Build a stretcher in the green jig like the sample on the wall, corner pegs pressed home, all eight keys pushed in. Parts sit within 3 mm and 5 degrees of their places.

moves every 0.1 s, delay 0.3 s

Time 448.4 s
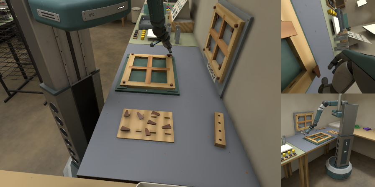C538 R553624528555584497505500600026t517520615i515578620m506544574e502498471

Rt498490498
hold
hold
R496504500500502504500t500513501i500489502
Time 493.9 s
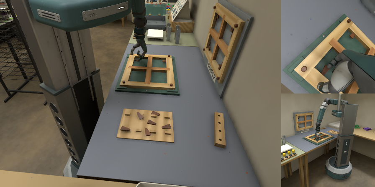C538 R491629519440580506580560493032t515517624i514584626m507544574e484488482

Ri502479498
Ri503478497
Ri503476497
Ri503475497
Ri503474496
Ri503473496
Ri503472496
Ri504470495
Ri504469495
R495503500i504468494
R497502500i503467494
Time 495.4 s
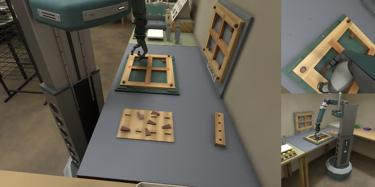C538 R492629519440580506580560493028t515517624i515577626m507544574e485489482

R504501501i498511503
R503501500i497523506
Ri497523505
hold
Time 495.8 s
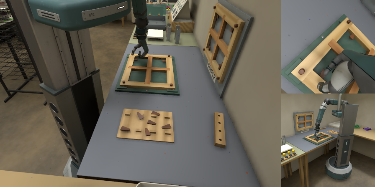C538 R494630519440580505580560493016t515517624i518553620m507544574e486490481

Ri499506500
hold
hold
R499501499
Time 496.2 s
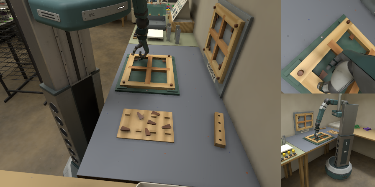C538 R495630519440580505580560493028t515517624i515576625m507544574e486490481

R497501499
R495501500
R494500500
R494499500
R493499500
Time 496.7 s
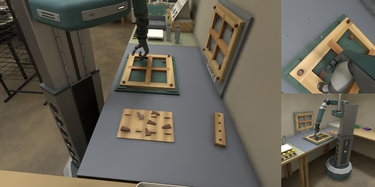C538 R494630519440580505580560493028t515517624i515577625m507544574e486491481

R493499500
R495499500
R497500500
Ri501495500
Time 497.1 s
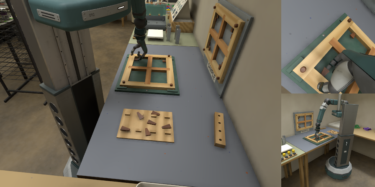C538 R491630519440580506580560493029t515517624i515579625m507544574e484490482

Ri501494500
Ri501493500
Ri501492500
R504497499499501500500
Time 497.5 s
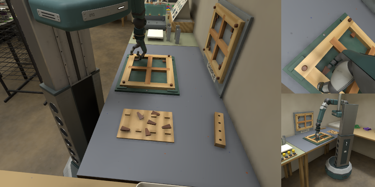C538 R491630519440580506580560493030t515517624i515581625m507544574e484490482

R511492499499503500500i501491500
R513485499500503500500
R511480499500502500500i499500500
R506484499500501500500i499504500
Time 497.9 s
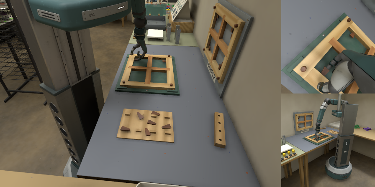C538 R493628519440580506579560491027t515517624i516574625m507544574e485489481

hold
Ri500503500
hold
hold
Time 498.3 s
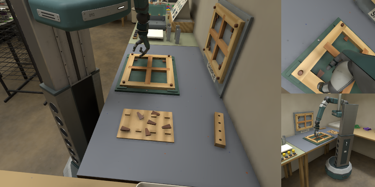C538 R496622518440580508579560490027t515517624i515575625m507544574e487483480

Rt500498501i500503501
Rt500490502i500512501
Rt500480501i500521500
Rt500475499i500524498
Rt500480497i500517497
hold
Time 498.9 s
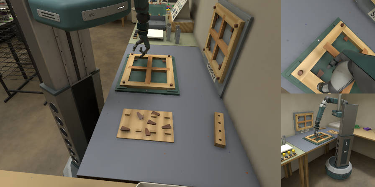C538 R496623518440580508579560490037t515511625i515584627m507544574e487483480

hold
hold
Rt500499500
hold
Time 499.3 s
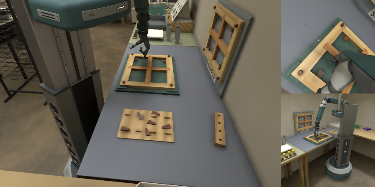C538 R496623518440580508579560490070t515489623i515605624m507544574e487483480

R500500494501500500500t500516501i500485501
R501501480503499499500i500482498
R504503465505499497500i500485495
R511505452508499495500t500507496i501486483
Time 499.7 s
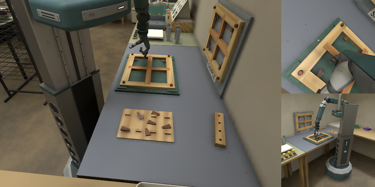C538 R496623517440580508579560490067t515490624i515602624m507544574e487483480

R519506447510499493500t501510489i501489485
R528507445510500491500t500511484i501490490
R532506446509503490500t500510486i501490497
R532505446507506491500t501510492i501495500
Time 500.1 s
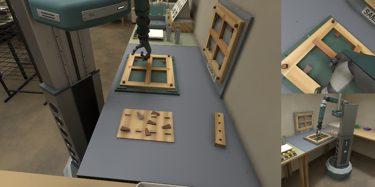C538 R500625500446583516584555497038t516508621i516578611m507544574e494479474

R530505444505508492500t501510497i501495500
R528505442504510492500t501505499i501496500
R525504440503511492500
R520504438502513493500i500498500
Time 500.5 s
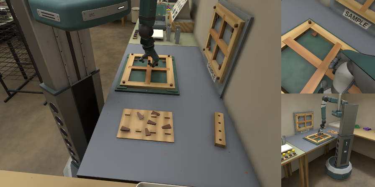C538 R513627477459587528590544496021t517521607i517570608m507544574e510482462

R517503437501514494500t500502500
R513503436500515494500t500503500
R509503435500516494500t500500499i500499499
R503503434499517495500t500504498i501494498m500500498
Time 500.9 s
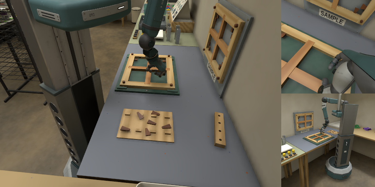C538 R520628455472589536592535483017t517523607i518567608m507544574e521485449

R497503434499518495500t500501500i500499500m499500500
R490503435499519495500t501505499i501496499m500500498
R484503436498520495500t500500501i499503501m500500501
R478503438497520496500m500500501
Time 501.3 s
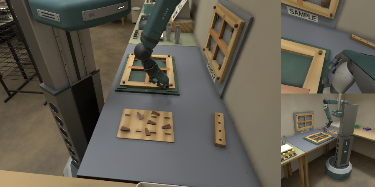C538 R522630425491591541587527458012t517527606i518564607m506544573e533493418

R473503440497521496500
R468503443496523496500
R463503446496524496500i500501500
R458503451495525496500
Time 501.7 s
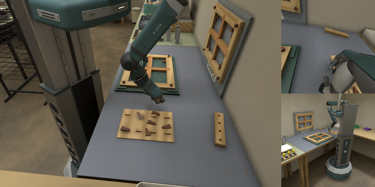C538 R513631400509592538572520434013t517527606i517566608m506544574e532503388

R455504454493526496500
R456505456492526497500
R462505460492523498500
R475504466492517499500
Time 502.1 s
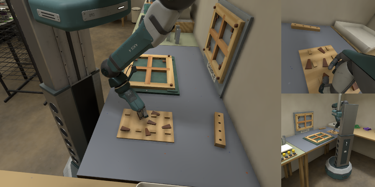C538 R497632380526593525545511411013t517527606i517567608m506544574e516515356

R488503475494510499500
R496501487
hold
R499500499
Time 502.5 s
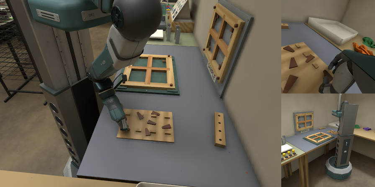C538 R486633366532594508521501402014t517527606i517567608m506544574e496521338

hold
R500502500500500500500
R500507500
R500512501
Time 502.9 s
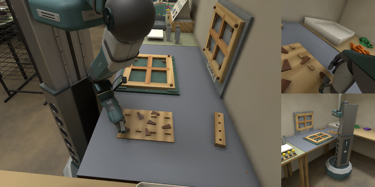C538 R485633364532595506520500402014t517527606i517567608m506544574e495521338

R499513501
R500510500
R500505500
hold
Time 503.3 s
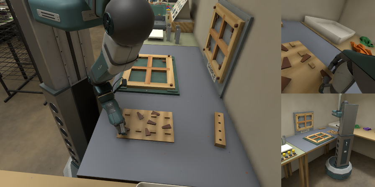C538 R485637365532595506520500402014t517527606i517567608m506544574e494524339

hold
Rt499504502i500495500
hold
Ri501495500
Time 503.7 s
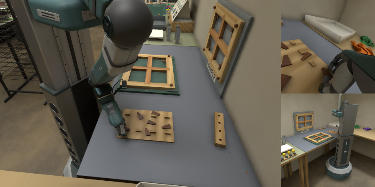C538 R485638365532595507520500402013t518528605i517567608m506544574e494525339

Ri501495500
Rt499500502i501495500
Rt499499502i500495500
Rt499495502i500495500
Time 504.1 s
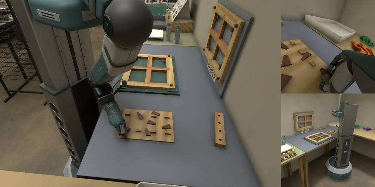C538 R485638365532595507520500402005t518532605i518562608m506544574e494525339

Rt499498501i500499499
Rt500501501i501497498m500500498
Rt500504500i501496497m500500497
Rt500504500i501495497m500500497
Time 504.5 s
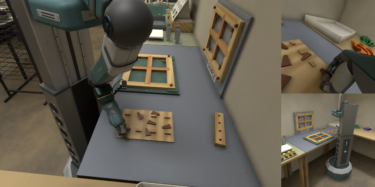C538 R485638365532595507520500402004t518531605i518558608m506544574e494525339

Rt500504500i501495498m500500497
Ri500496499m500500497
Rt499502501m500500497
Rt499502501i500497499m500500497
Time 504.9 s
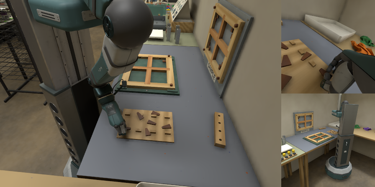C538 R485638365532595507520500402000t519536603i519554606m506544571e494525339

Ri501496499m500500497
R500500500t499502501m500500497
R500496500m500500497
R500490500t499502500i500496499m500500497
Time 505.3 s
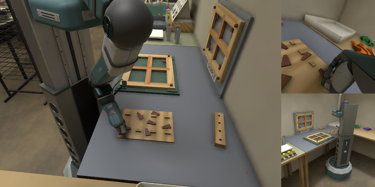C538 R485638365532595507520500402000t519539603i519553606m506544567e494525339

R500483500m500501498
R500483500t500503499
R500490500i501496498m500501499
hold
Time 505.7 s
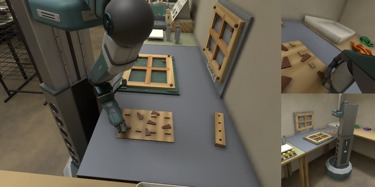C538 R485634365532595507520500402000t518540604i519551607m506544563e495522338

Rt500504499
R500500500
Rt500499500i500501499m500499502
Rt499491503i498512501m500499506
Rt499485502i498519501m500499510
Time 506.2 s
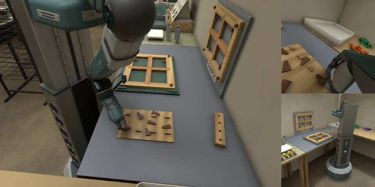C538 R485632365532595506520500402000t518540605i520551607m506545563e495520337

Rt499485503i497518501m500500509
Ri498510500
Rt500496500m500500503
Rt500499499
hold
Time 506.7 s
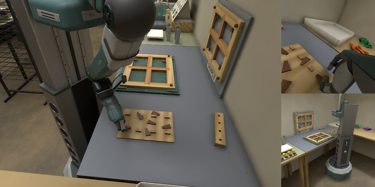C538 R485632365532595506520500402016t517526607i517569608m506544573e495520337

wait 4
R501503502500500499500
R502505504501501497500
R502506505501501497500
R502507504501501497500
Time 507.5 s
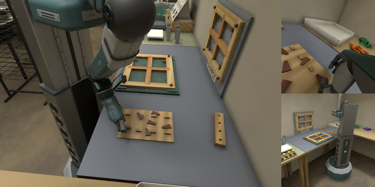C538 R485632365532595506520500402018t517524607i517570608m506544574e495521338

R501508503
R501507501500500499500
R501509500500500499500
R500510500
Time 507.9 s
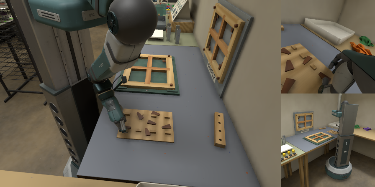C538 R486635367536593507518500402018t517524607i517570608m506544574e496525340

R500507500
hold
hold
hold
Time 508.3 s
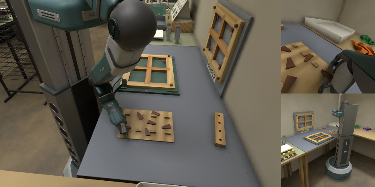C538 R487638367537593507518500402018t517524607i517570608m506544574e496527341

Rt501505500i501495500
hold
Ri501495500
Ri500495500
Ri501495500
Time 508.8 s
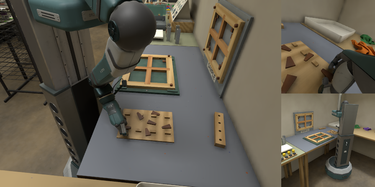C538 R487638367537593507518500402013t518527607i517567608m506544574e496527341

Rt500501500i501495500
Rt500503500i501495500
Rt500504500i500495500
Rt500504500i500495500
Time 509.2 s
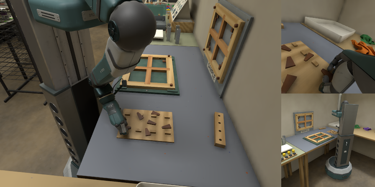C538 R487638367537593507518500402009t518529607i518562608m506544574e496527341

Rt500500499i500499499
Rt500502498i501497498m500500498
Rt500504497i501496497m500500497
Rm500500497
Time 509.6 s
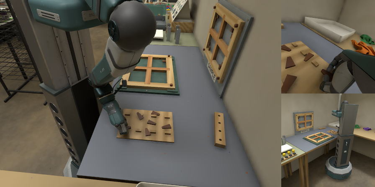C538 R487638367537593507518500402005t518531607i518558609m506544574e496527341

Rt500505498i501494497m500500497
Ri501493497m500500497
Rm500500497
Rm500500497
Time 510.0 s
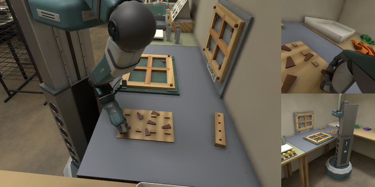C538 R487638367537593507518500402004t518532606i519559608m506544571e496527341

hold
R500498500t500505497m500500497
R500494500
R499489500m500500497
R500483500
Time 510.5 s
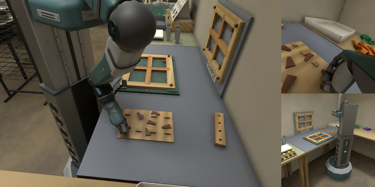C538 R487638367537593507518500402004t518532607i519559608m507544567e496527341

R500483500
R500491500m500501498
hold
hold
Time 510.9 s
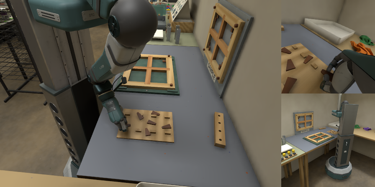C538 R487633367537593507518500402004t518532607i519559608m507544564e497523340

R505489508500495500500
R512480517500489500500
R523484529500480500500
R532494538500473500500
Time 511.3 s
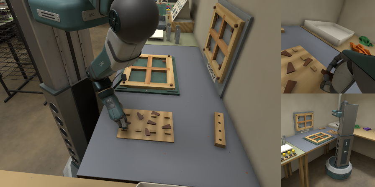C538 R487631367537593507519500402004t518532607i519559608m507545563e499521341

R538498543500469500500
R541498546500469500500
R540498548500470500500
R538499551500472500500
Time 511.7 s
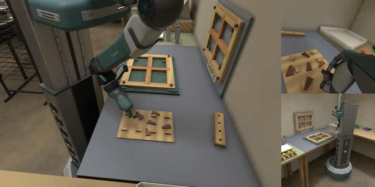C538 R498626380532593518549500413004t518532607i519559608m507545562e519516361

R535499553500473500500
R532498555500475500500
R529498557500477501500
R526498559500478500500
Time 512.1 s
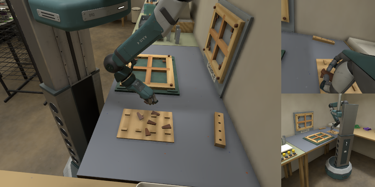C538 R514625400521593529581500441004t518532607i519559608m507545562e532506393

R521498561500479500500
R517498561500481500500
R514498562500482500500
R511498563500482500500
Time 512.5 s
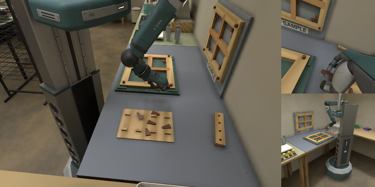C538 R526625424510594533596500472004t518532607i519559608m507545562e532497420

R509498564500483500500
R507498563500485500500
R506498563500485500500
R504497563499486500500
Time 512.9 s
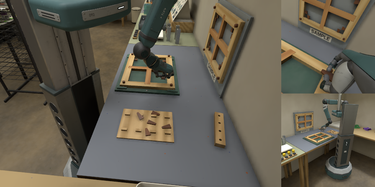C538 R533624450501594534600500498004t518532607i519559609m507545562e525490441

R502497563499487500500
R501497563500488500500
R501497563500488500500
R501497563499489500500
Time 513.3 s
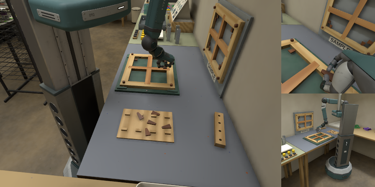C538 R536623473494594533599500517004t518532607i519559609m507545562e519487452

R503497562499490500500
R505497562500491499500
R508497562500492499500
R510497561500493499500
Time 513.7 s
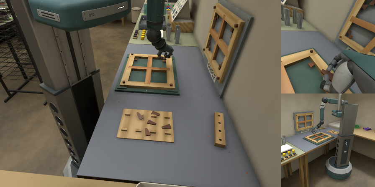C538 R538622502488595530593501536004t518532607i519559609m507545562e508487465

R512497559500494500500
R513498556500495500500
R512498544500496500500
R509498531
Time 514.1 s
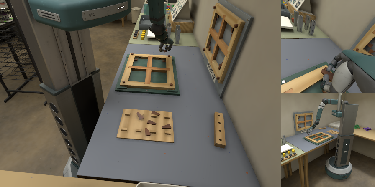C538 R542621529485595527588500547004t518532607i519559609m507545562e502493471

R505499515
R502499504
hold
hold
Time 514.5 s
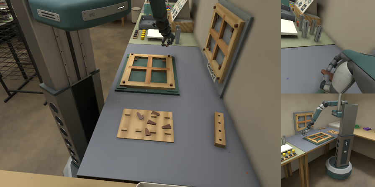C538 R547621546484595526586501551004t518532607i519559609m507545562e500501472

hold
hold
B497500497
B489500489
B478500478
